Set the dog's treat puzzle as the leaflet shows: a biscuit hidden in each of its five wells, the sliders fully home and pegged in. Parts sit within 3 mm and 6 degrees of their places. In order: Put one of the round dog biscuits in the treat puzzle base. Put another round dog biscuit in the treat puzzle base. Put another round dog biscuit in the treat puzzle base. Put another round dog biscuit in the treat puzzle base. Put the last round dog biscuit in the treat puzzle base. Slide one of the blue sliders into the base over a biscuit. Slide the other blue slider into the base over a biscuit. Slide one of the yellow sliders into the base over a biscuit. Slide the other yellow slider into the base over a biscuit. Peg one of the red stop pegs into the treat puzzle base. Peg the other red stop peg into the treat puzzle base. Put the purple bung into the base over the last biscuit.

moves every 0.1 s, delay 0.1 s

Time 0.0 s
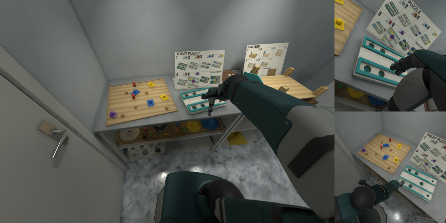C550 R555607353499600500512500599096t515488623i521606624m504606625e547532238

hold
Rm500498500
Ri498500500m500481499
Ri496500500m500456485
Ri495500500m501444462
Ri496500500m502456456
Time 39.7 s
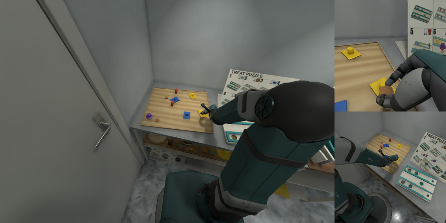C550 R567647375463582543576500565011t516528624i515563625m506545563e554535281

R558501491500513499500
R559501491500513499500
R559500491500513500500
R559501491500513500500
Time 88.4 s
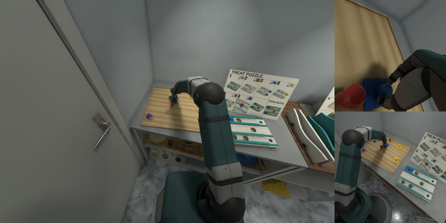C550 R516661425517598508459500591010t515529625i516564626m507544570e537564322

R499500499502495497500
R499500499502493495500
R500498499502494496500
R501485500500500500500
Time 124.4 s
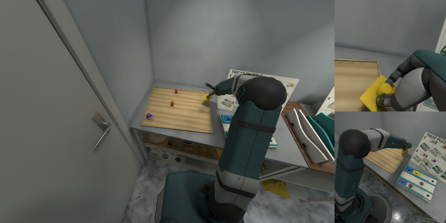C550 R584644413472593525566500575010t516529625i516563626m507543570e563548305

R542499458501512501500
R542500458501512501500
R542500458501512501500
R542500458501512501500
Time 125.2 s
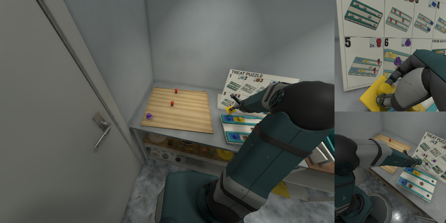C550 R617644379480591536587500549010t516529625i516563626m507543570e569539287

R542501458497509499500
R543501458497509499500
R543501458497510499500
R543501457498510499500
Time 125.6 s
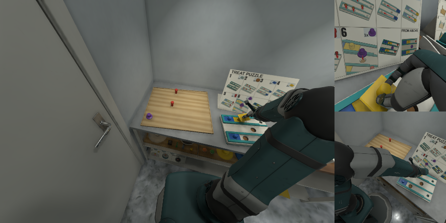C550 R634645363486592536593500536010t516529625i516563626m507543570e572538281

R542500457498510499500
R542501457497510499500
R542502458497510499500
R541506459498509499500t499505499
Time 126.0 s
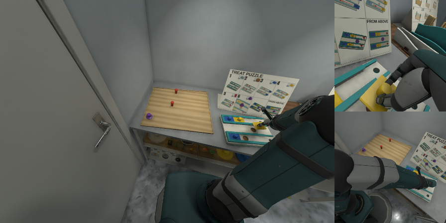C550 R651645346492593535597500523010t516529625i516563626m507543570e577538277

R538509462498508499500
R529514470498506500500
R519516480499504500500
R510512489
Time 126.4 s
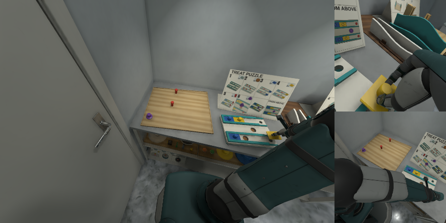C550 R665648332496594533599500511010t515529625i516563626m507543570e583540275

hold
hold
R500499499500500500500
R500500500
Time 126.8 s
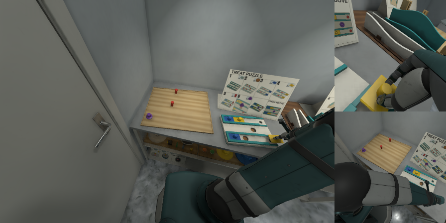C550 R668652330497594533600500509010t515529625i516563626m507543570e586542276

R500502499502502499500t501505499
R500504499504503498500
R500505498
R500505499
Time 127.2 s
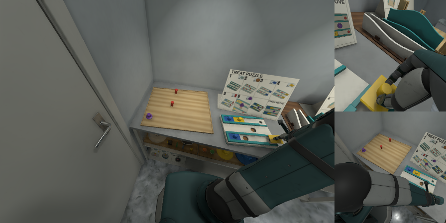C550 R668653329499593536600498507010t515529625i516563626m507543570e586542276

R500504499
R500502498
R499500498500500499500
R499500498
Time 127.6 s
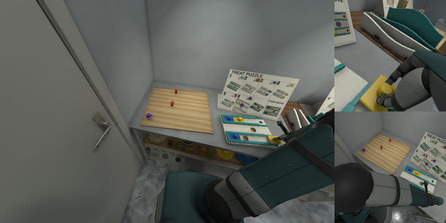C550 R668654329500593536600498506010t515529625i516563626m507543570e587542276

R500501499500500501500
R501502500499500502500
R502503501498500503500
R501503501498500503500
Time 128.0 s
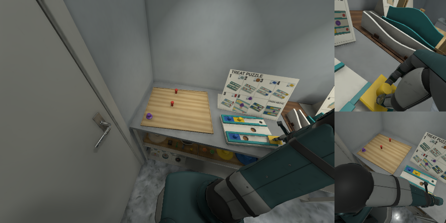C550 R668654329498594535600499507010t515529625i516563626m507543570e587542276

R501502501
R500502501
R500502502
R500502502501500500500
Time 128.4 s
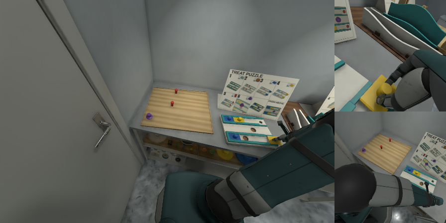C550 R668656329496594534600502507010t515529625i516563626m507543570e588543277

hold
hold
R500500500500500500500
hold
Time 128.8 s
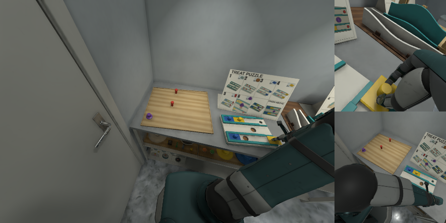C550 R668656330496594535600501506010t515529625i516563626m507543570e588543277

R499500500
R493500501
R487500501501499500500
R479500502501499500500
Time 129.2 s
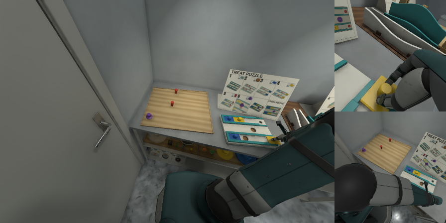C550 R666656330496594535600502507010t515529625i516563626m507543570e588543277

R473500502502499500500
R467500503502498500500
R461500504503498501500
R458499505504498501500
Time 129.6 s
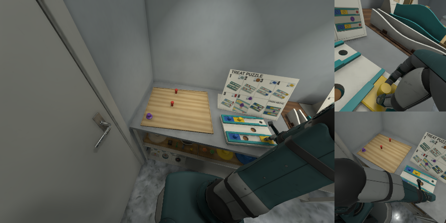C550 R655656330496593537600501509010t515529625i516564626m507543570e583540276

R457500505504498501500
R458500504505498501500
R460500504505499501500
R464500504505499501500
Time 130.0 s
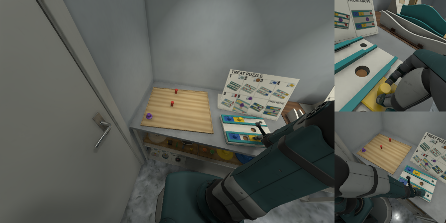C550 R638656332494590543599501511010t515529625i516564626m507543570e575537274

R470500504505499501500
R477500503504499501500
R484500502
R491500502
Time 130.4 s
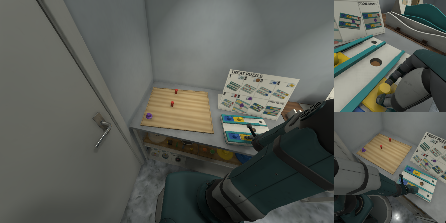C550 R626656333493587549599501512010t515529625i516564626m507543570e569535272

R497500501501500500500
R499500501
hold
hold
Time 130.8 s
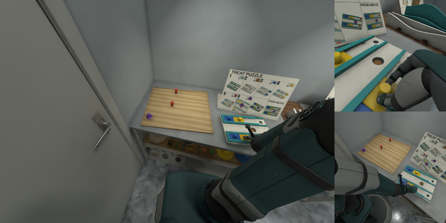C550 R626656333493587549599501512009t515530625i515564626m507543570e569535272

hold
Rt501502499i500497499
Rt500499500i500499500
Rt500498500i500502500
Rt500496500i500504500
Rt500493500i500507500m500500501
Rt500495500i500505499m500500502
Ri500502500
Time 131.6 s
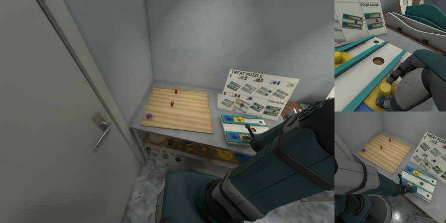C550 R626656333493587549599501512017t515525625i515570626m507543570e569535272

Rm500500502
Rt500501500i500499500m500500502
Rm500500502
R500493501m500500502
R499481501500499500500
R491476509498495500500
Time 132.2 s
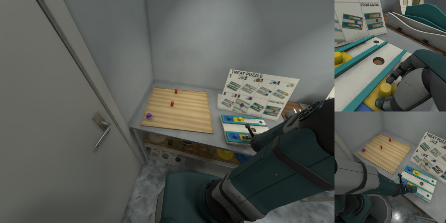C550 R626655333493587549599501512018t515524625i515570626m507543573e568534272

R480482522496489500500i500499500
R471492533495484499500
R466497538495482499500
R463499539495481498500
